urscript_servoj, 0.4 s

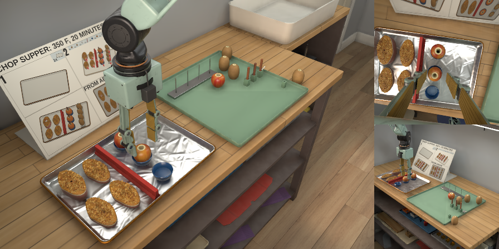R joints -28 48 89 0 43 25, 796 414 80, 1 0 -100, 6 -100 0, 68. Torso joints 158. Camera 211 810 728, 54 -53 -65, -71 -71 -1
servoj([-0.4966, 0.8347, 1.5475, -0.0037, 0.7525, 0.4421])
rq_move(157)
set_torso([0.158])

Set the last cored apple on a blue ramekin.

servoj([-0.4002, 0.7757, 1.5876, -0.0010, 0.7736, 0.3528])
